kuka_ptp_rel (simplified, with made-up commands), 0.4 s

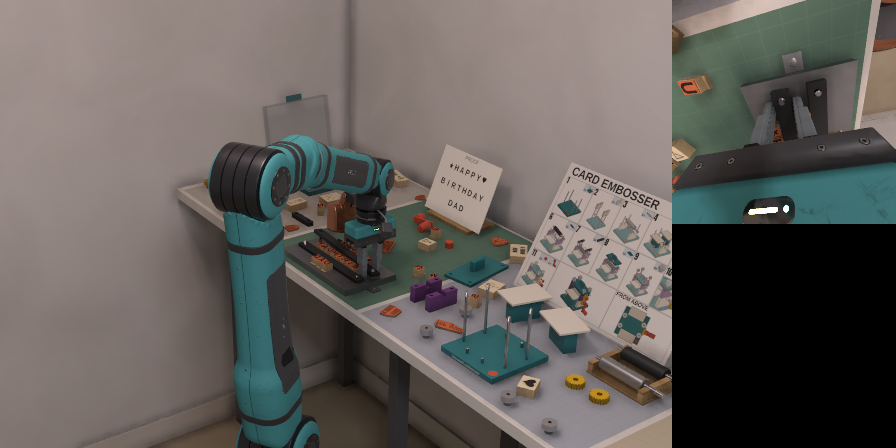R joints -9 -12 126 0 66 -60, 498 68 827, -1 0 -100, -93 36 0, 26. Camera -1311 -1061 1904, 75 51 -41, 56 -83 0

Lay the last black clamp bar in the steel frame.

PTP_REL {A1 0.18, A2 -0.15, A3 0.13, A4 0.21, A5 -0.37, A6 -0.27}
GRIP(20.5)
